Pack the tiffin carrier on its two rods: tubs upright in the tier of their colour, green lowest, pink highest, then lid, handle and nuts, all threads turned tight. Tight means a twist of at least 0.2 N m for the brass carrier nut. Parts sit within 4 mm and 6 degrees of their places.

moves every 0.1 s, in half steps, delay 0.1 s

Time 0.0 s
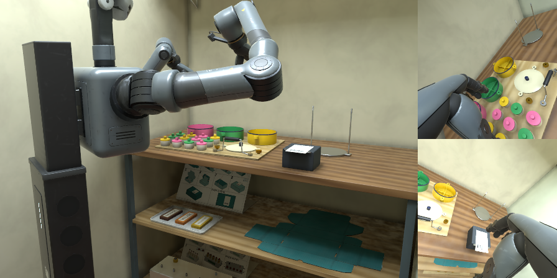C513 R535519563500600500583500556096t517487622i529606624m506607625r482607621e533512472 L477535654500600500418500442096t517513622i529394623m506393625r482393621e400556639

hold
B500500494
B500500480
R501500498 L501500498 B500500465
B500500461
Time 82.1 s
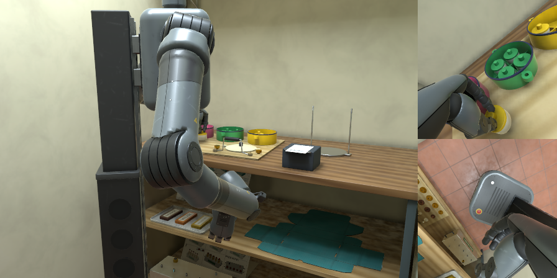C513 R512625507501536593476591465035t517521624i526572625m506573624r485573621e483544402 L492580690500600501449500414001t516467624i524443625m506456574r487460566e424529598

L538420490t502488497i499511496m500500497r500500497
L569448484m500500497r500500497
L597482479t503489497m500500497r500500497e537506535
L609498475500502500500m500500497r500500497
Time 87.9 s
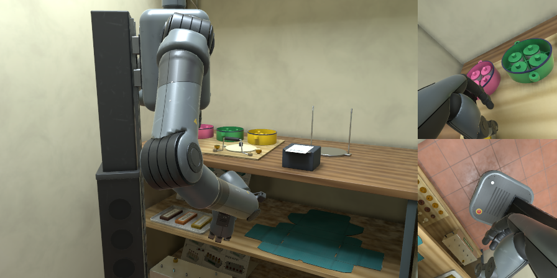C513 R512625507501536593476591465035t517521624i526572625m506573624r485573621e483544401 L480576677501600500492500400010t517472624i525435625m506456575r487460566e416529585

L429532505501488503500e503526456
L467546502502494501500e508522474
L490534500500496500500
hold
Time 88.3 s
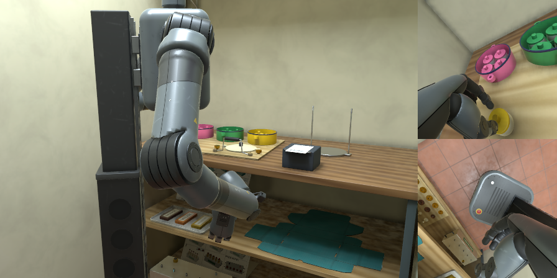C513 R512625507501536593476591465035t517521624i526572625m506573624r485573621e483544402 L470583677501600500499500400010t517472624i525435625m506456575r487460566e417533578

hold
hold
hold
L500500500
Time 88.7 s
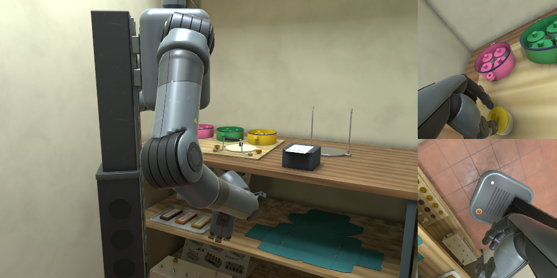C513 R512625507501536593476591465035t517521624i526572625m506573624r485573621e483544402 L470583677501600500499500400010t517472624i525435625m506456575r487460566e417534578

hold
L499498502
hold
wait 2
L503514499t500495500i499507499
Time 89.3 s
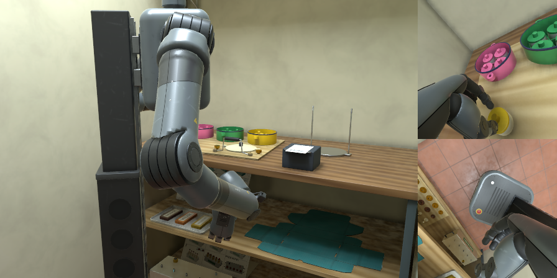C513 R512625507501536593476591465035t517521624i526572625m506573624r485573621e483544402 L470583678501600500499500400010t517472624i525435625m506456575r487460566e417533578

L503526499501500503500
L501518498t500495500
Lt500496500i499504500
Lt500499500i500501500
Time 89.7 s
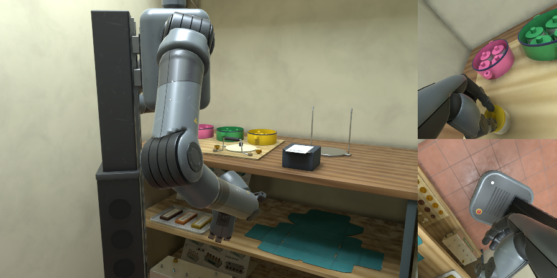C513 R512625507501536593476591465035t517521624i526572625m506573624r485573621e483544402 L470586677499600500499500400002t517467624i525441625m506456575r487460566e418535578

L497496501t501496499i500504499m500500499r500500499
L497474501t501492497i499508497m500500497r500500497
L502444501t501490497i499509496
L514422500t501495498i500506497m500500497r500500497
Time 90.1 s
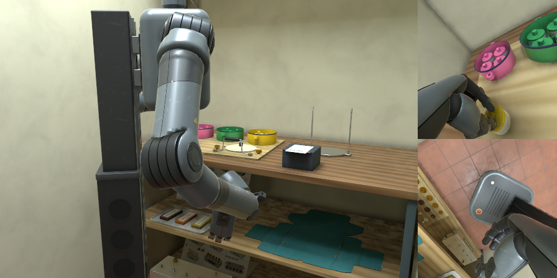C513 R512625507501536593476591465035t517521624i526572625m506573624r485573621e483544402 L470578678499600500500500400000t516466623i524443624m506456572r487460564e417533579

L533418501500502500500t502496499i500504499m500500497r500500497e496478531
L565446501m500500497e513492545
L594480501m500500497r500499498
L607498502t501496499
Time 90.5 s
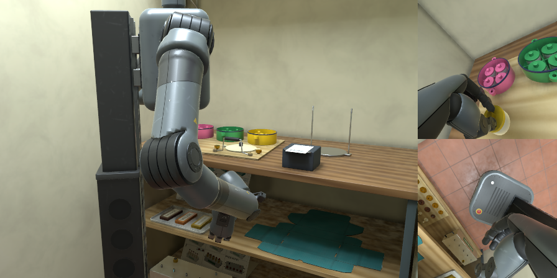C513 R512625507501536593476591465035t517521624i526572625m506573624r485573621e483544402 L483569677500600500499500400001t517466623i524442625m506456569r487459561e420532588

L610502502500502500500t501495499i500506498m500500498r500499499
L608500498t501494499i500507498m500500498r500499498e559514555
L606498497500502500500t501492498i499508497m500500498e564510555
L607498500t501491498m500500498r500499498e571512553
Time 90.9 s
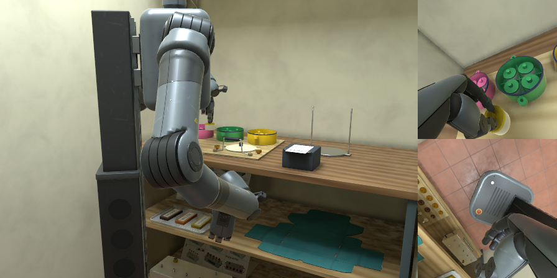C513 R512625507501536593476591465035t517521624i526572625m506573624r485573621e483544402 L507569678499600500498500400000t516466623i524443625m506456566r487458559e434536600

L608500501500502500500t502490497i499509496m500499498r500499498e576512549
L608502501m500499498e577508543
L607500500501502498500e583504537
L608498498501502498500e584502533
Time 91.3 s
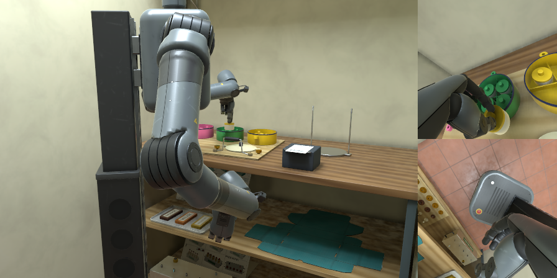C513 R512625507501537593476591465035t517521624i526572625m506573624r485573621e483544402 L534569678500600500497500400000t516465623i524443624m506455564r486457557e451538610

L605498499
L592500500500502500500
L576500498
L554498498
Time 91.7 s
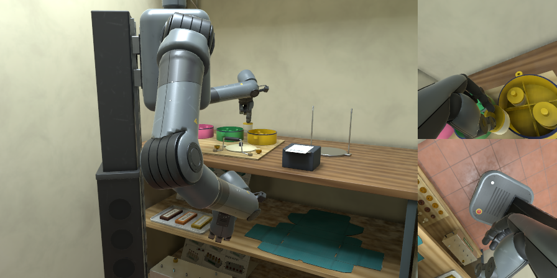C513 R512625507501536593476591465035t517521624i526572625m506573624r485573621e483544401 L553570678499600500496500400000t516465623i524443624m506455564r486457557e469537615

L532498500501502498500
L513498499t502493498i499508497r500500499
Lt503496499i500505499
Lt503497499i500504499m500501501r500501501
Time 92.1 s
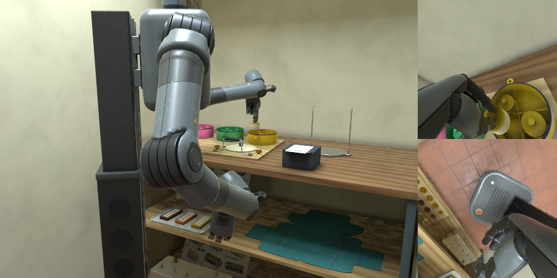C513 R512625507501536593476591465035t517521624i526572625m506573624r485573621e483544401 L556569678500600500495500400000t516466623i524443624m506455564r486457556e473537616

Lm500501502r500501503
Lt501496499m500501503
hold
hold
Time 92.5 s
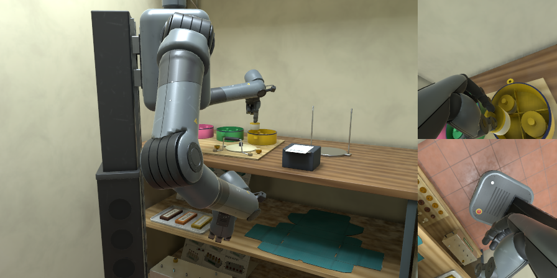C513 R512625507501536593476591465035t517521624i526572625m506573624r485573621e483544401 L556569678500600500495500400001t517467623i524442625m506456567r487458559e473537615

L498502499
hold
L501500498
hold
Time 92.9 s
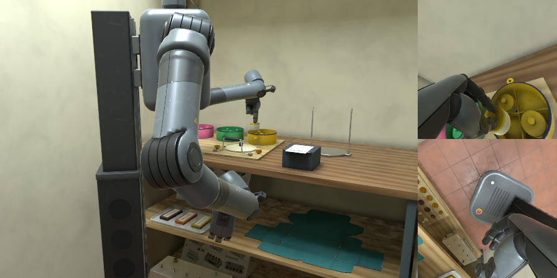C513 R512625507501536593476591465035t517521624i526572625m506573624r485573621e483544401 L556570678500600500495500400001t517467623i524442625m506456567r487458559e473537615

hold
L500522500
L500544500
L501556498e498508492
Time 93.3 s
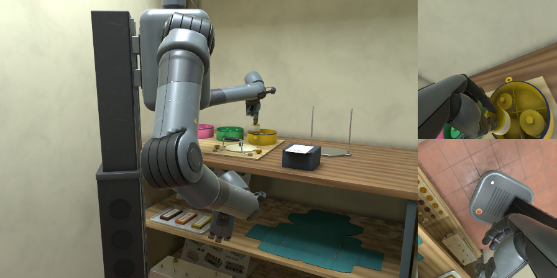C513 R512625507501536593476591465035t517521624i526572625m506573624r485573621e483544401 L556576678500600500495500400001t517467623i524442625m506456567r487458559e473539614

L501556498e498508492
L500546500r500501501e500508493
L500530500
L500514500
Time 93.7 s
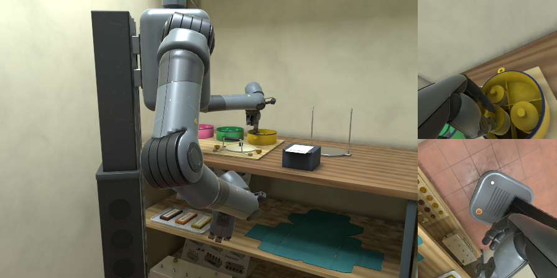C513 R512625507501536593476591465035t517521624i526572625m506573624r485573621e483544402 L556585678500600500495500400001t517467623i524442625m506456567r487459560e473540613

Lt500496499
L498498499
hold
Lt501497499i500503499
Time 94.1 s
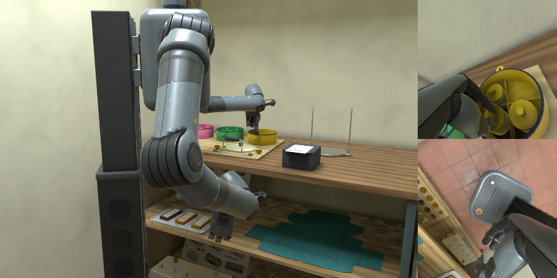C513 R512625507501536593476591465035t517521624i526572625m506573624r485573621e483544402 L556585678500600500495500400001t516466623i524443625m506456567r487459560e473540613

Lt501499500i500501500
Lt500501500i500499500
Lt500501500i500499500
Lt500502500i500498500
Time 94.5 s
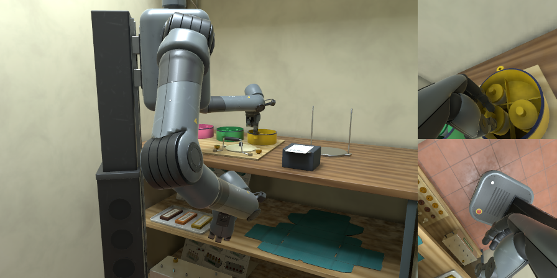C513 R512625507501536593476591465035t517521624i526572625m506573624r485573621e483544402 L556585678500600500495500400003t516468623i525441625m506456567r487459560e473540613

Lt500503500i500497500
Lt500504500i500495500m500500501r500500501
Lm500500504r500501504
Li500497500m500500506r500501505
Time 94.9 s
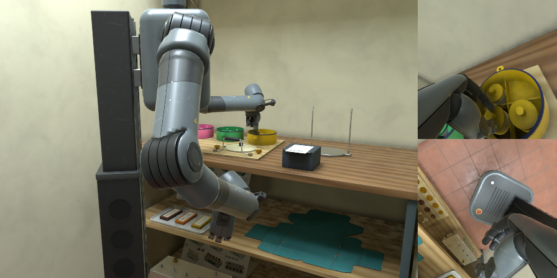C513 R512625507501536593476591465035t517521624i526572625m506573624r485573621e483544402 L556585678500600500495500400008t516471623i525437625m506456568r487459561e473540613

Lm500500506r500500504
L500494500t501500500r500500503
L498472499
L489450498500498500500m500500501
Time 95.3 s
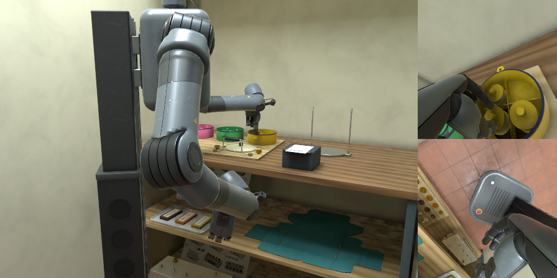C513 R512625507501536593476591465035t517521624i526572625m506573624r485573621e483544402 L556582678500600500495500400009t517472623i525436625m506456574r487460566e473540613

L455454496500492500500
L418470495500488500500
L398486494500484500500
L391496494499484502500e418500476
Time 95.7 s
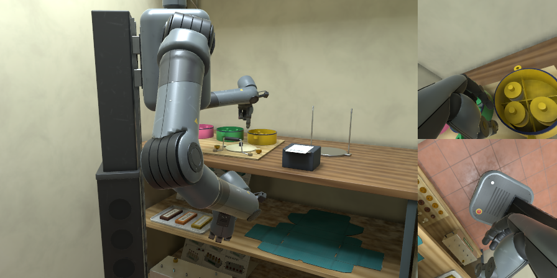C513 R512625507501536593476591465035t517521624i526572625m506573624r485573621e483544402 L541575677500600501503501400009t517472623i525436625m506456575r487460566e461540611

L392502492499484502500e418498471
L392502492499482502500e421498466
L392502492499484502500e426498459
L392502492500484500500e430496457
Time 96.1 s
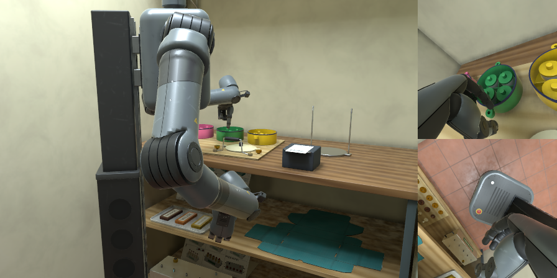C513 R512625507500536593476591465035t517521624i526572625m506573624r485573621e483544402 L517575675500600500515500401009t517472623i525436625m506456575r487460566e443540603

L392502492500484500500e432494454
L394502493499484502500e438490453
L394500493499484502500e443488449
L394500493500484500500e447486447
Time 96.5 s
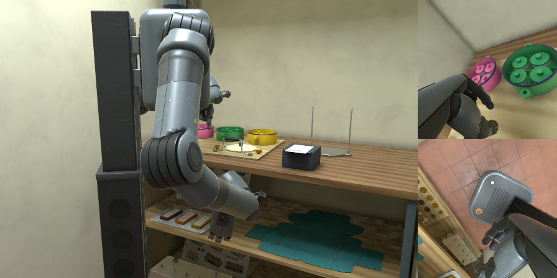C513 R512625507501536593476591465035t517521624i526572625m506573624r485573621e483544402 L490575673500600500529500404009t517472623i525436625m506456575r487460566e429538592

L392502492500482500500e449484446
L392502492499482502500e454484447
L392502492499484502500e459482446
L396502493500484500500e466486443
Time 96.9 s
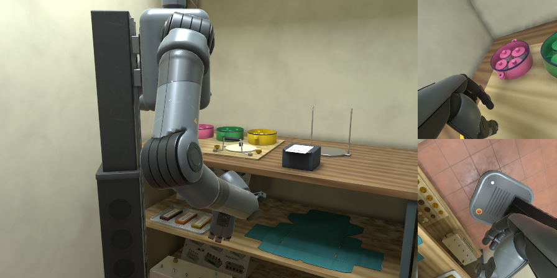C513 R512625507501536593476591465035t517521624i526572625m506573624r485573621e483544402 L469575671500600500539500408009t517472623i525436625m506456575r487460566e418534580

L396504493500484500500e484506438
L404512493500486500500e501522438
L434530494500490500500e508520457
L466544496499494502500
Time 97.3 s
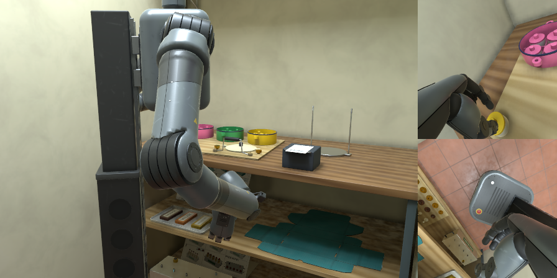C513 R512625507501536593476591465035t517521624i526572625m506573624r485573621e483544402 L448580669501600500549500413009t517472623i525436625m506456575r487460566e417536568

L488534499
hold
hold
hold
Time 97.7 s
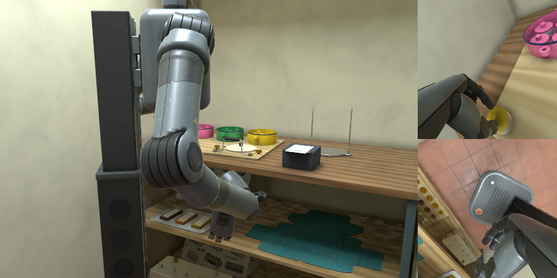C513 R512625507501536593476591465035t517521624i526572625m506573624r485573621e483544401 L448583669500600500549500413009t517472623i525436625m506456575r487460566e418537567

hold
hold
hold
L501498503
hold
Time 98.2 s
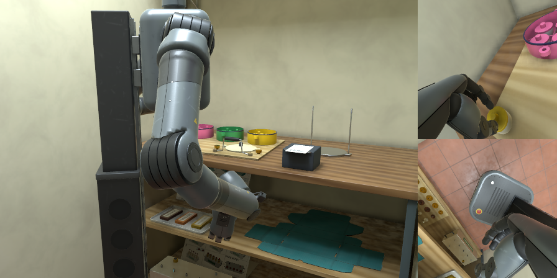C513 R512625507501536593476591465035t517521624i526572625m506573624r485573621e483544401 L448583670500600500549500413009t517472623i525436625m506456575r487460566e418537567

hold
hold
L497516501t500496500i500505500
L494528501503500499500
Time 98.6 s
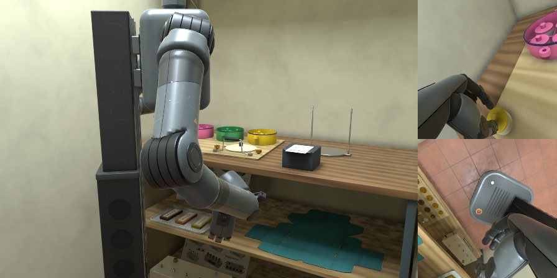C513 R512625507501536593476591465035t517521624i526572625m506573624r485573621e483544401 L448584670500600500549500413008t517471623i525437625m506456575r487460566e418537567

L497520501t500496500i500505500
L500504500t500496500i500505500
Lt500496500i500505500
L500494500t500500499i500501500
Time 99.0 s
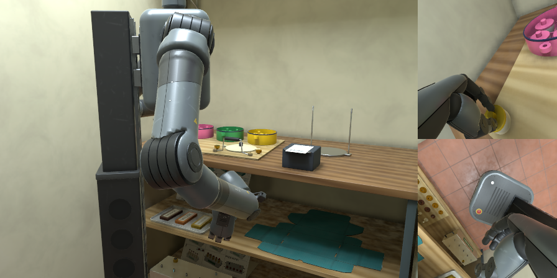C513 R512625507501536593476591465035t517521624i526572625m506573624r485573621e483544401 L447586670500600501549501413002t517467624i524442626m506456575r487460566e418538566

L500472500t501496499i500505498m500500499
L502446501t501492497i499508496m500500497r500500497
L513424502t501489497i499510496
L530420501m500500497r500500497e493484532
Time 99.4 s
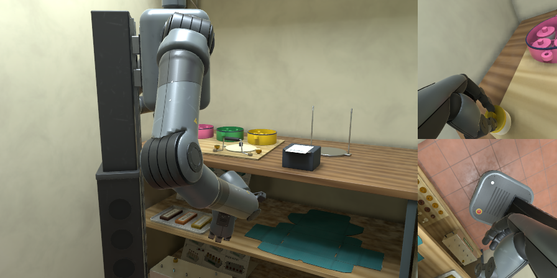C513 R512625507501536593476591465035t517521624i526572625m506573624r485573621e483544401 L448575670500600501549501413000t516467623i524443624m506456572r487460564e417536568

L563446507499504502500m500500497r500500497
L591480511499506502500m500500497r500500497
L606498514500506500500t503491498m500500497r500500497
L608500512500504500500e545518562
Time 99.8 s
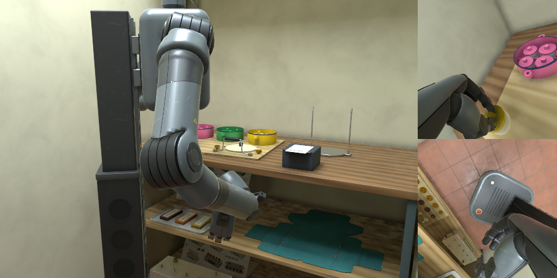C513 R512625507501536593476591465035t517521624i526572625m506573624r485573621e483544402 L466569672500600501546501411000t516466623i524443625m506456569r487460561e422538579

L606498511500504500500m500500497r500499497e548514564
L604498510500506500500e554514559
L604498510500506500500m500500497r500499498e560514558
L606500511500506500500e566512557
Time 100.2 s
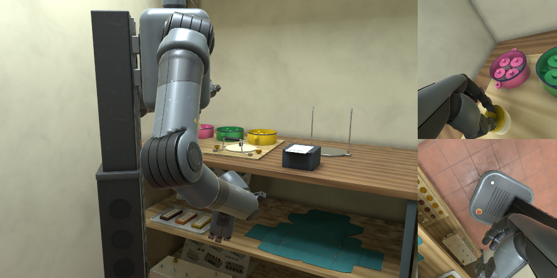C513 R512625507501536593476591465035t517521624i526572625m506573624r485573621e483544402 L490569675500600501543501410000t516466623i524443625m506456566r487459558e434541593

L606500511500506500500m500499498r500499499e571510553
L607498510501506498500e574506548
L607498510501506498500e576502544
L604498510500504500500e580498542
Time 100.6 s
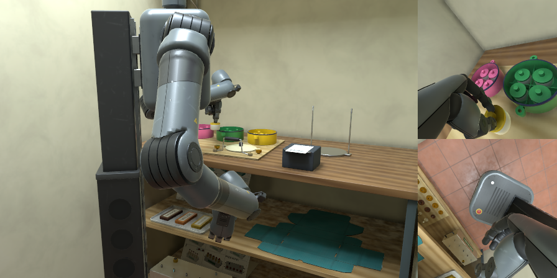C513 R512625507501536593476591465035t517521624i526572625m506573624r485573621e483544402 L513569677500600501539501408001t516466623i524443625m506455564r487458557e450543604

L604498510500506500500e582496536
L606500511501506498500e582492532
L606500511501506498500
L607498510501506498500
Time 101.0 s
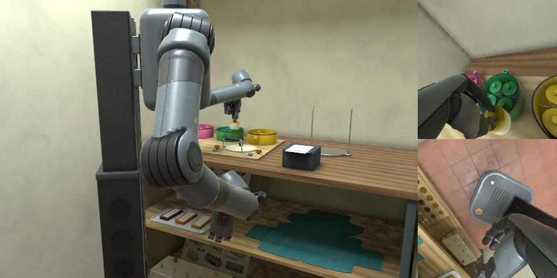C513 R512625507501536593476591465035t517521624i526572625m506573624r485573621e483544402 L539569680500600501535501406001t516466623i524443625m506455564r487458557e469541611

L607498510501506498500
L604498510
L601498511501504498500
L595500509501506498500e584470504
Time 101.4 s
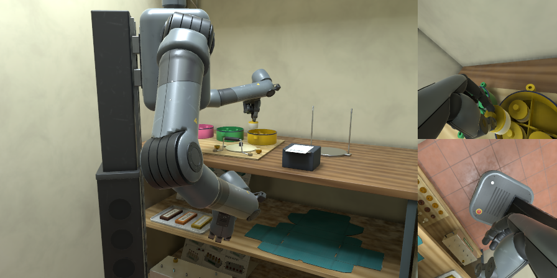C513 R512625507501536593476591465035t517521624i526572625m506573624r485573621e483544402 L559569683500600501533501406001t516466623i524443625m506455564r487458557e490537614

L573500506e564472502
L548498504
L535500502499504497500
L526500501
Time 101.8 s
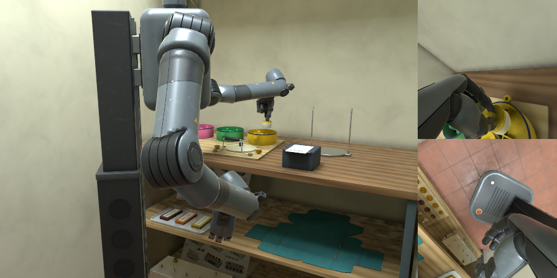C513 R512625507501536593476591465035t517521624i526572625m506573624r485573621e483544402 L573569684500600500530500405001t516466623i524443625m506455564r487458557e502532614

L514500500
hold
hold
hold
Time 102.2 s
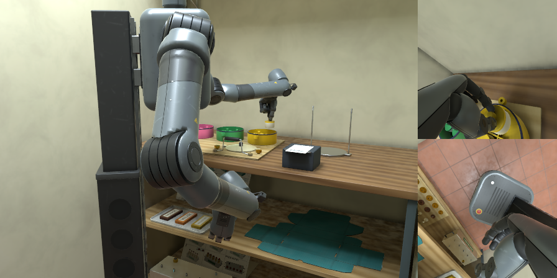C513 R512625507501536593476591465035t517521624i526572625m506573624r485573621e483544402 L574569684501600500530500405001t516466623i524443625m506455564r487458557e503531613

hold
hold
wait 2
L499522497
L498548496
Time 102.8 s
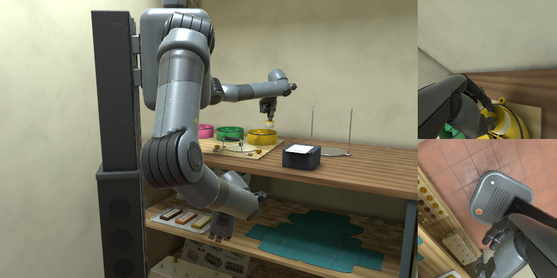C513 R512625507501536593476591465035t517521624i526572625m506573624r485573621e483544402 L574571684501600500530500405001t516466623i524443625m506455564r487458557e503532613

L499564497
L501564498502500501500
L499550497
L499530497
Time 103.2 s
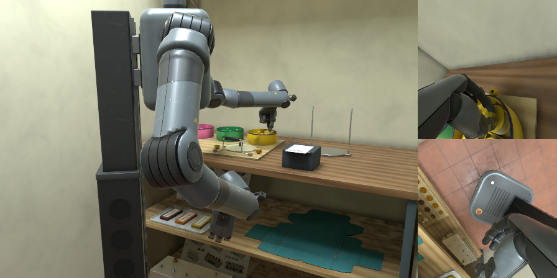C513 R512625507501536593476591465035t517521624i526572625m506573624r485573621e483544402 L574585683500600501530501405001t516466623i524443625m506455564r487458557e504534610

L498514499
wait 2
L500500500t502493498i499507497r500499500
Lt501498499i500503499r500499500
L500498500t500501500i500499500r500501500
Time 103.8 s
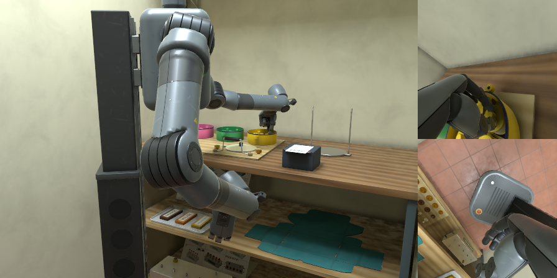C513 R512625507501536593476591465035t517521624i526572625m506573624r485573621e483544402 L574586683500600501530501405001t516466623i524442625m506455564r486457557e504535610

Lt500501500i500499500r500501500
Lt500502500i500498500
Lt500502500i500498500
Lt500504500i500496500
Li500496500m500501503r500501503
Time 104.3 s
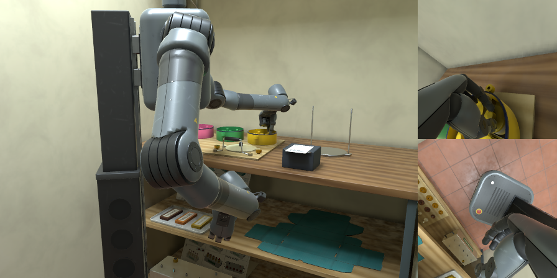C513 R512625507501536593476591465035t517521624i526572625m506573624r485573621e483544402 L574586683500600501530501405005t516469623i525440625m506455564r487458557e505535610

Lm500501507r500501505
Lt501501500i500498500m500502507r500502506
L500496500m500500506r500501506
L500480500m500500505r500500505
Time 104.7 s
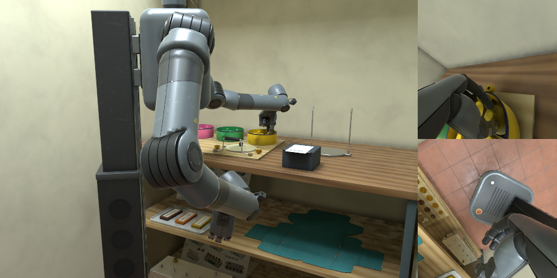C513 R512625507501536593476591465035t517521624i526572625m506573624r485573621e483544402 L574586683500600501530501405009t516472623i525436625m506457571r487460562e504535610

L500462500
L501456498498500499500
L500460500
L500476500
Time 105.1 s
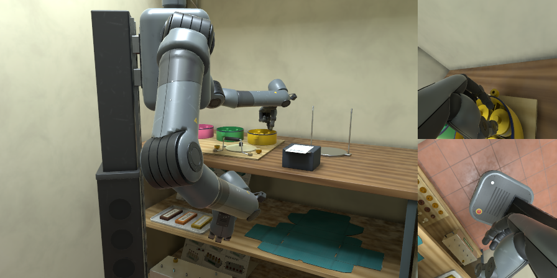C513 R512625507501536593476591465035t517521624i526572625m506573624r485573621e483544402 L574578683501600500530500405009t517472623i525436625m506457575r487460566e504533611

hold
hold
hold
L500500500t500504501i501494501m500500504r500500501
Lt499517502i502481503m500497520r500502513
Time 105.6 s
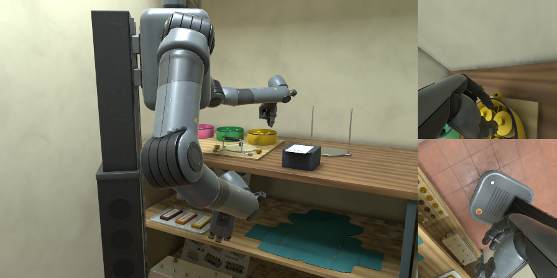C513 R512625507501536593476591465035t517521624i526572625m506573624r485573621e483544402 L574576683501600500530500405011t517473624i525434625m506457576r487460567e504533612

Lt500529501i503467501m500476541r500487540
Lt500533498i503467497m500444543r497456552
Lt501526497i502478496m500447528r495439539
Lm500462508r496451515
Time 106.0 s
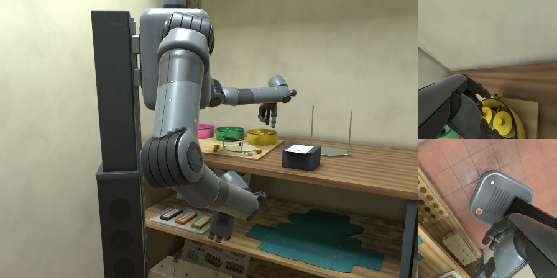C513 R512625507501536593476591465035t517521624i526572625m506573624r485573621e483544402 L574576683501600500530500405076t517503624i528401626m506420623r486435617e504533612

Lm500483500r498473500
Lr499488498
hold
hold
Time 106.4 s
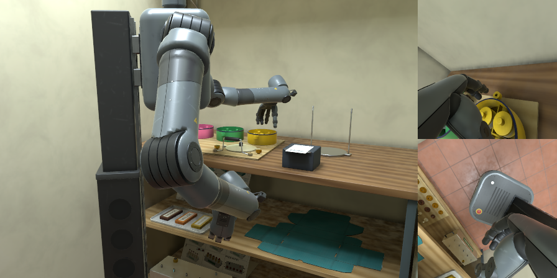C513 R512625507501536593476591465035t517521624i526572625m506573624r485573621e483544402 L574576683501600500530500405096t517513622i529394623m506394625r482395622e504533612

Lm500499500
L494500501502500501500t500489502i499508501m500503500r500503500
L477500499509498504500t500483502i499513501m500509500r501509500
L455500499517496507500t499482502i499514501m500511500r501511500
L433500498523496508500t499487500i499512500m500511500r501511500e428522509
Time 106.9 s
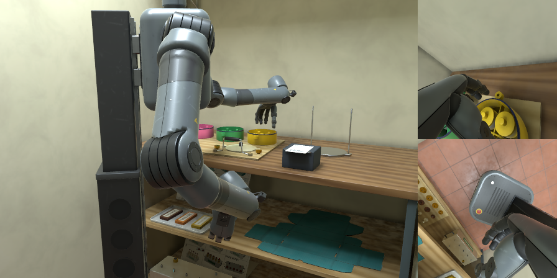C513 R512625507501536593476591465035t517521624i526572625m506573624r485573621e483544402 L571576683498600505531506405082t517501624i528405625m506399625r483400621e499536612

L421500499529496510500t500487500i499512500m500512500r501511500
L416502499531496511500t500486500i499511500m500512500r501511500
L415502498531496511500t500485500i499512500m500512500r501511500
L416502499531494511500t500488500i499512500m500512500r501511500
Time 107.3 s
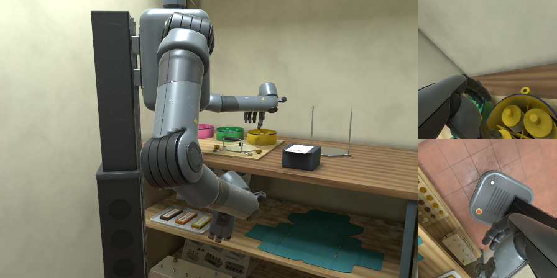C513 R512625507501536593476591465035t517521624i526572625m506573624r485573621e483544402 L551576684489595530532532411046t517481624i526421625m506416625r484416621e480540613

L421502499531494511500t500491500i499512500m500512500r501512500
L433506498525496510500t500497500i499506500m500512500r501512499
L452510499519498508500t500498500i499506500m500511500r501512499
L478506500t500498500m500506500r501506500
